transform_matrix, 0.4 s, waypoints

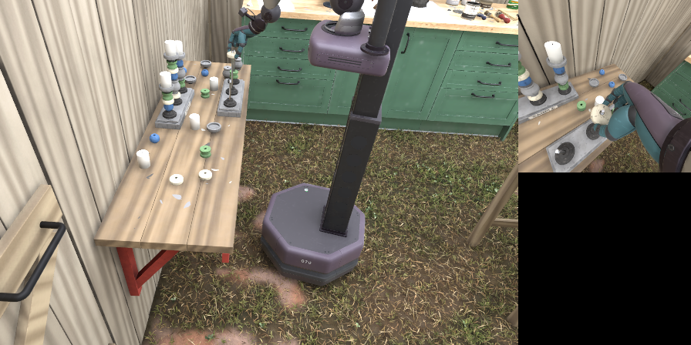R 482 -72 1019, 26 31 -92, 75 -66 -1, 26, tips 15 18 124, 15 73 125, 7 45 63, -10 42 56, -22 42 51. Base. Camera 32 1362 1625, 16 -75 -64, -97 -25 6
matrix: 0.610 0.748 0.264 0.482 0.682 -0.664 0.305 -0.072 0.403 -0.006 -0.915 1.019; gripper: 0.026; thumb: 0.015 0.018 0.124; index: 0.015 0.073 0.125; middle: 0.007 0.045 0.063; ring: -0.010 0.042 0.056; little: -0.022 0.042 0.051
base: 0.000 0.000 0.000

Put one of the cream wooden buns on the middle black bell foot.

matrix: 0.610 0.747 0.265 0.482 0.682 -0.665 0.305 -0.072 0.404 -0.005 -0.915 0.933; gripper: 0.011; thumb: 0.016 0.033 0.121; index: 0.017 0.057 0.122; little: -0.021 0.041 0.052
